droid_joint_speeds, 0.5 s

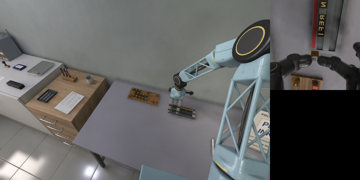R joints 9 44 23 107 -41 30 -134, 727 80 831, 13 -5 -99, -99 6 -13, 10, tips 0 -19 158, 30 95 176, 0 15 160, -30 95 176. Torso joints 493. Camera 18 224 1645, 67 17 -72, 25 -97 0

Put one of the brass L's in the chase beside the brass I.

[-0.08, 0.00, -0.17, 0.10, -0.14, -0.20, 0.16, 1.00, 0.000, 0.000, 0.000, 0.000, 0.000, 0.000, 0.000, 0.000, 0.000, 0.000, 0.000, 0.000, 0.000]
